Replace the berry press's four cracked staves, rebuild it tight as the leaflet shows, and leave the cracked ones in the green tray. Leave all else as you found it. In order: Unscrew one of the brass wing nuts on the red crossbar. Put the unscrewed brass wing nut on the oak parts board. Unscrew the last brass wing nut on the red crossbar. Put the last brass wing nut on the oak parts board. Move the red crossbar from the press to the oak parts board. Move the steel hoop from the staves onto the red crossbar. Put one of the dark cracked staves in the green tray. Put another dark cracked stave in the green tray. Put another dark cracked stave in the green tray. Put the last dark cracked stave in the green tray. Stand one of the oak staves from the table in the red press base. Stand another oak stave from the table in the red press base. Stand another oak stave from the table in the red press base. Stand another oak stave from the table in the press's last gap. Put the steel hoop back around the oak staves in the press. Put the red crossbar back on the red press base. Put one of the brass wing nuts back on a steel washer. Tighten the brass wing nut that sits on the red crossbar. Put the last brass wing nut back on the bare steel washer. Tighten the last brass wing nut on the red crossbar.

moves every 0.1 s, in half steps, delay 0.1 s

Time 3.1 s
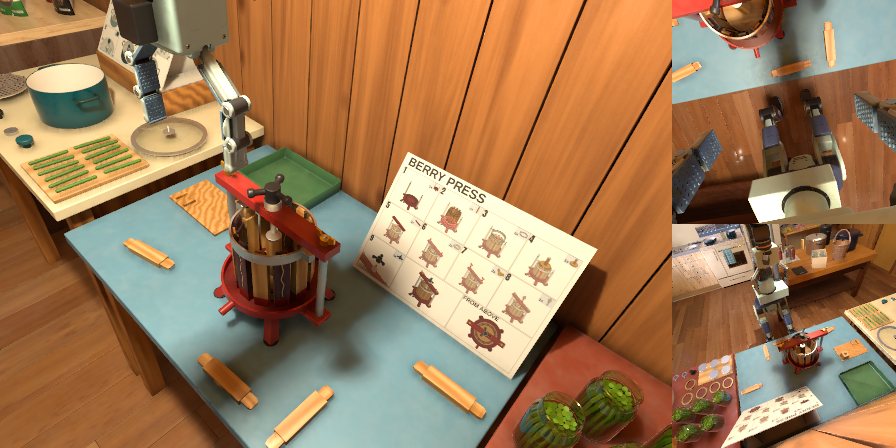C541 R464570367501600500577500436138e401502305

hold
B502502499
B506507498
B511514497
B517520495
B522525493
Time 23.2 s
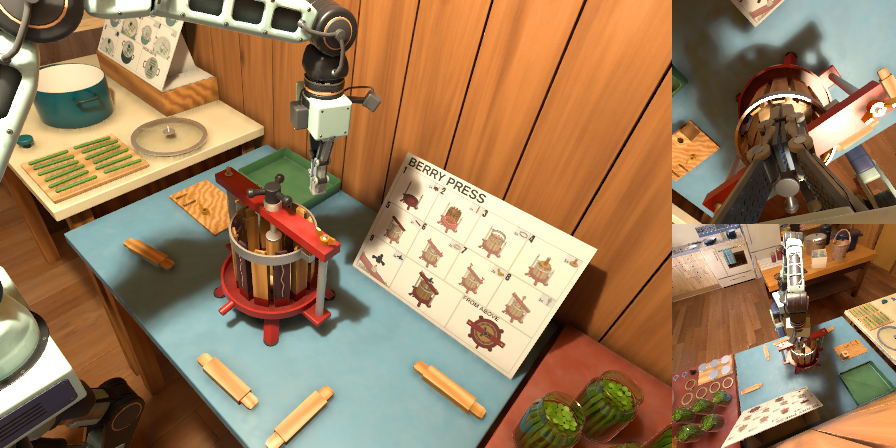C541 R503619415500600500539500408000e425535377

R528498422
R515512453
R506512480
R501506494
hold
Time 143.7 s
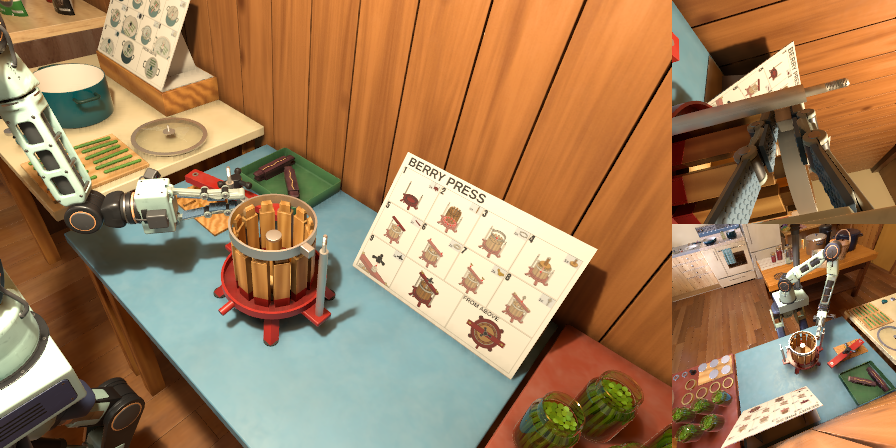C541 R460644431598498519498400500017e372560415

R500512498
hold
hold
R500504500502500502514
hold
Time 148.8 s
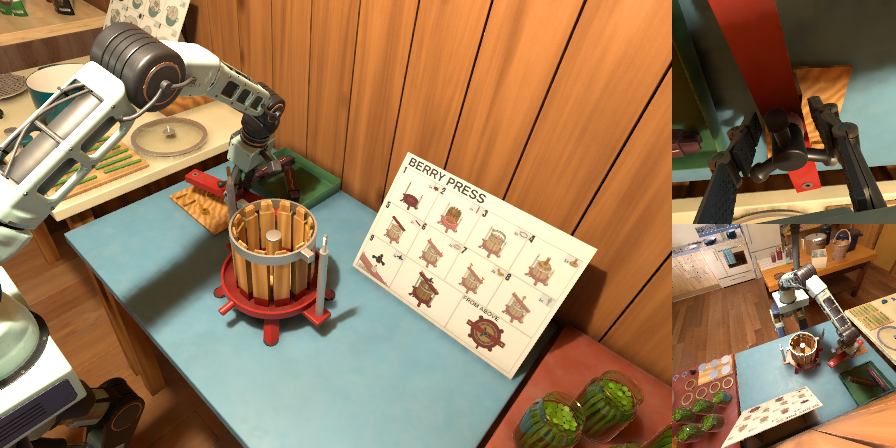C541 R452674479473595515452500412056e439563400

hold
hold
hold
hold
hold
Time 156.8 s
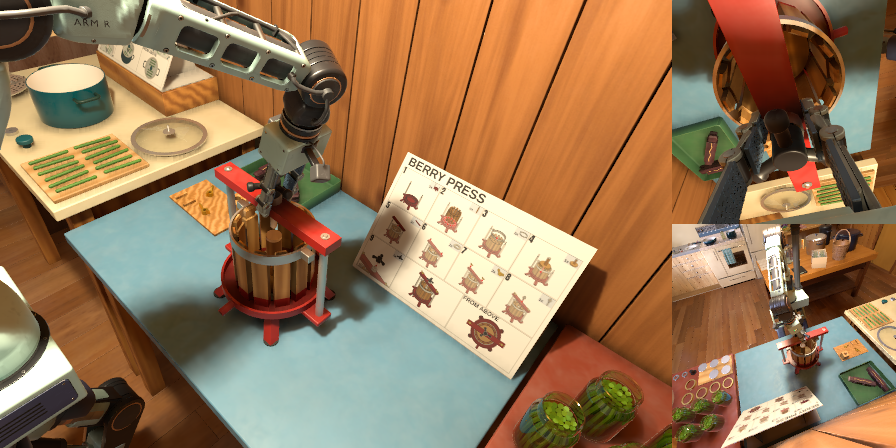C541 R483626412477595521431499427040e428529356

R500500498
R498510498
R498514496
R500512498
R500516498
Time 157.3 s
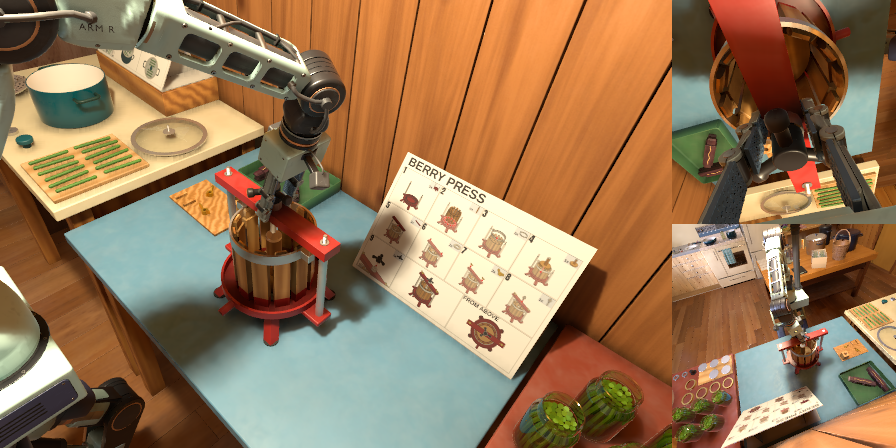C541 R483630412477595521431499427040e429530356

R500524498
R500526498
R500524498
R500512498
R500502498
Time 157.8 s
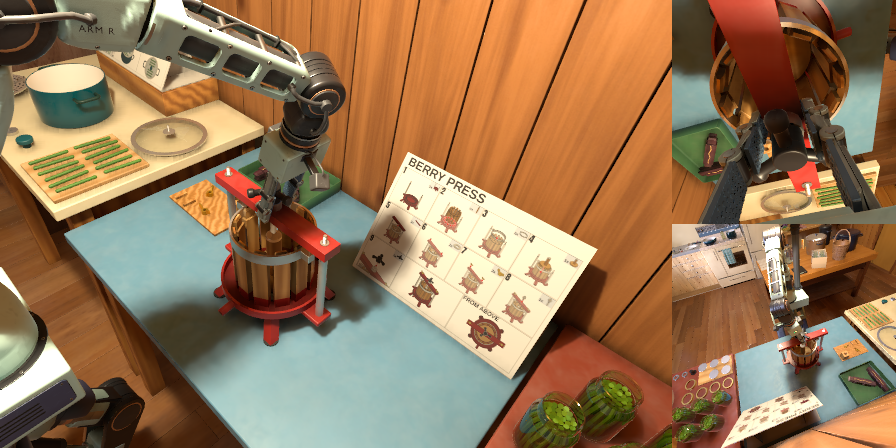C541 R483630412477595522431500427040e429530356

R500500498
hold
hold
R498508498498500500516
hold
hold
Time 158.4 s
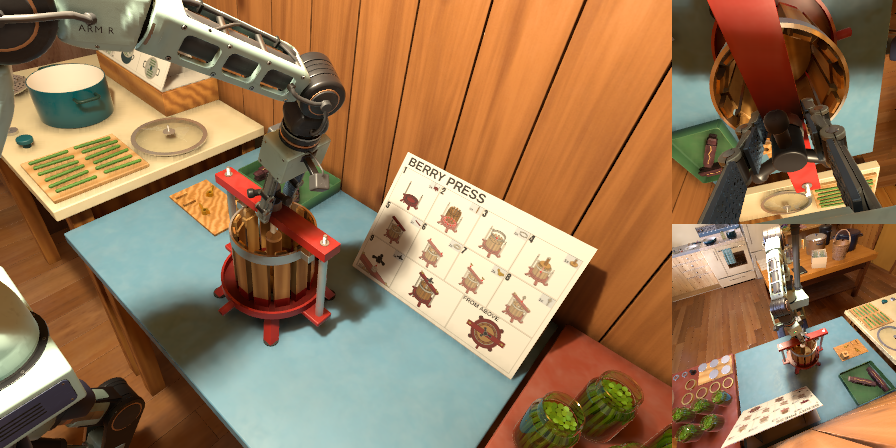C541 R483631412477595521431500427044e429530356

hold
hold
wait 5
R502502502
hold
hold
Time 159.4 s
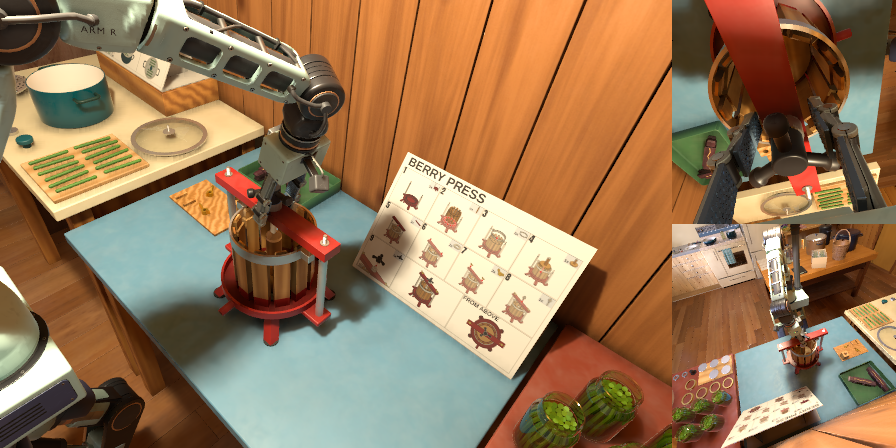C541 R483631412477595521431499427056e429530356

hold
R507474493
R513448487
R516432485
R515432487
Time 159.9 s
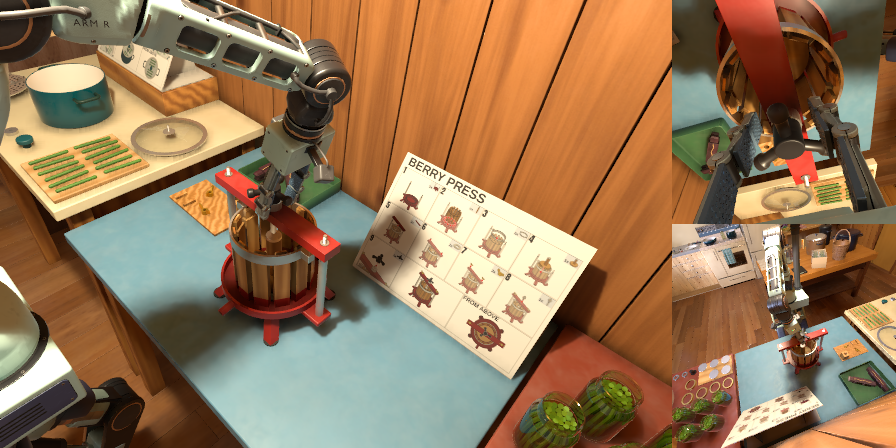C541 R485624410478595521431500427056e428530355

R513436489
R506446497498502500500
R478464524498506498500
R446480553496510498500
R422496573492514495500
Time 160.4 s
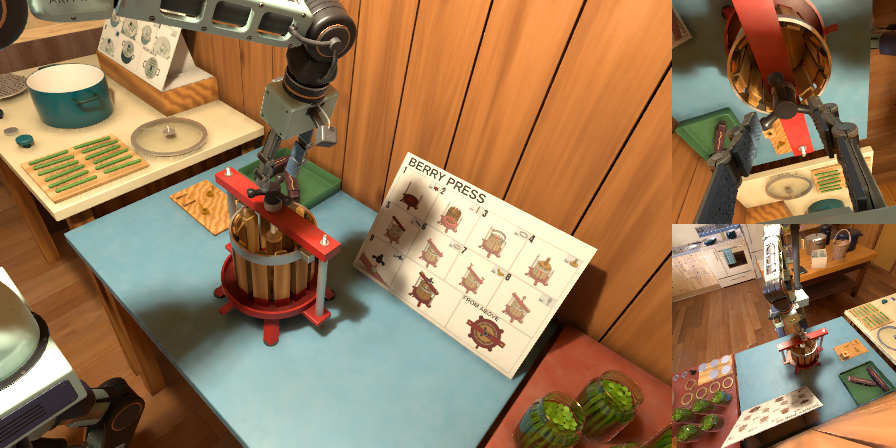C541 R483609412479596521429500430056e424528355

R411510582493512493500
R407522581495498491500
R410532579497482490500
R412544578501460486500
R416554572502442484500e500506524
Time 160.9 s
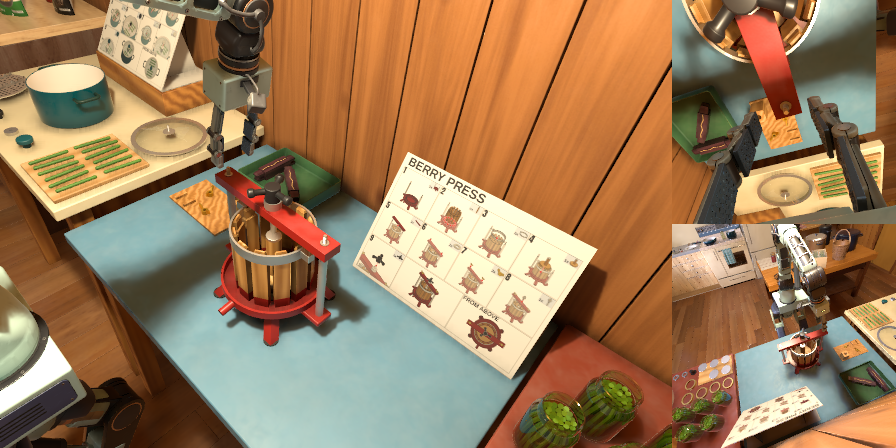C541 R459615435487598515432502427056e413524359

R423566571501432486500
R433576570501428486500
R439586568501424486500
R445590567501422488500
R453594566499420490500
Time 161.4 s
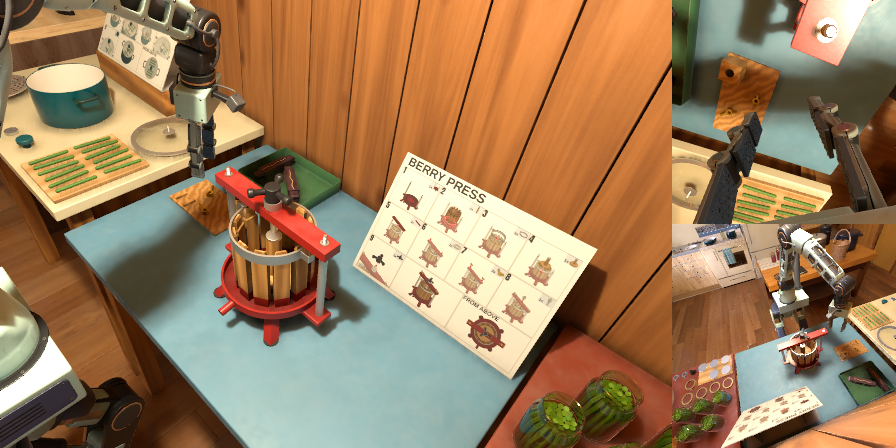C541 R439635454493599508494507400056e416529371

R461598564499418490500
R469602565499420492500
R476604564497422492500
R482606559499442494500
R487600549499464494500e516574566
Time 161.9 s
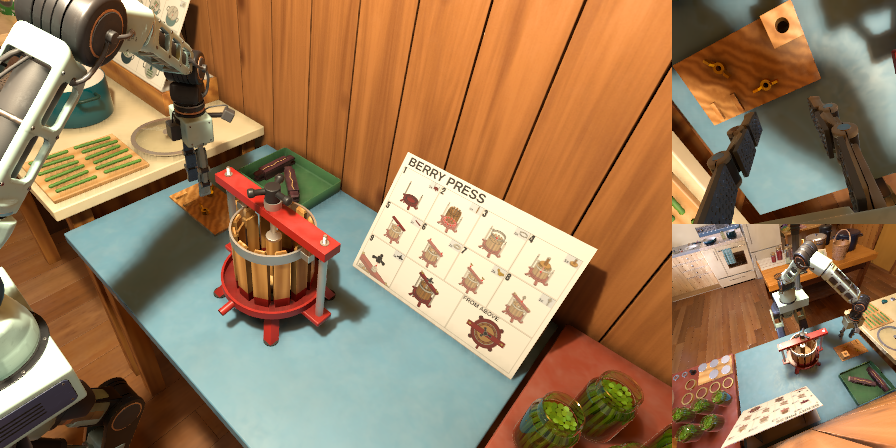C541 R430663472498600500564502423056e425546394

R495578530500482496500e510556545
R500552516e504532524
R504524504
hold
hold
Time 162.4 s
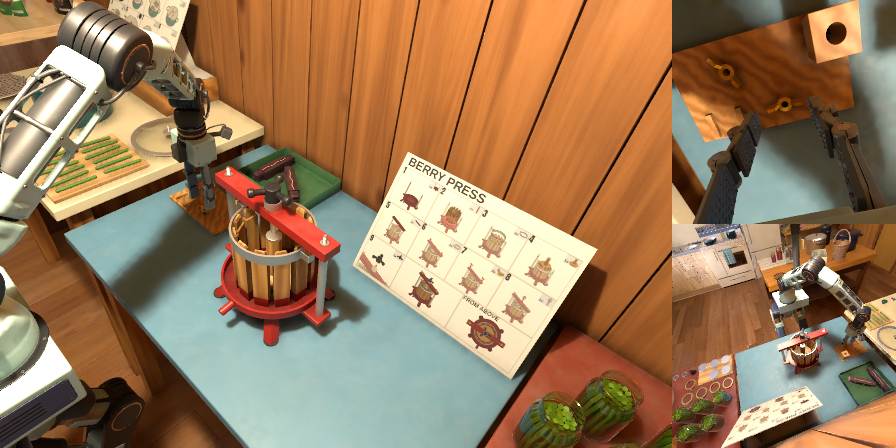C541 R428679478500600500573500432056e427560406

hold
hold
hold
R502516500
R504534500
R502538500
